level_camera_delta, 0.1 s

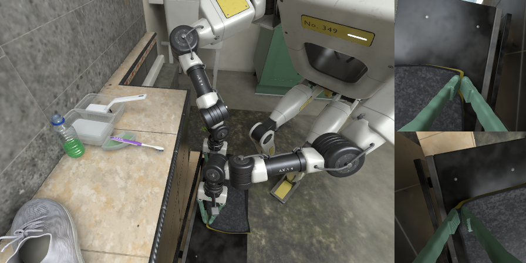R 95 774 560, 0 100 0, 98 0 -20, 3. L 67 774 317, -5 97 -25, -98 0 19, 1. Camera 1200, 2 70 72, 100 -3 0

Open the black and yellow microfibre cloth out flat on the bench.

R500499500500501500497 L500500500500501500499
